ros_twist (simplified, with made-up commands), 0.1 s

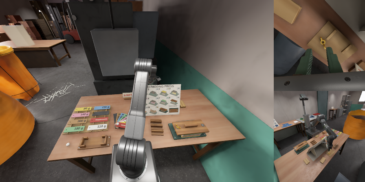R 711 -243 137, 0 0 -100, -71 70 0, 27. Base. Camera -82 -9 763, 76 -7 -64, -10 -100 0

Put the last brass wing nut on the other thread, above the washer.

twist: {linear: {x: -0.001, y: 0.070, z: -0.150}, angular: {x: -0.01, y: -0.02, z: 0.63}}
gripper: {position: 0.027}
cmd_vel: {linear: {x: 0.000, y: 0.000}, angular: {z: 0.00}}
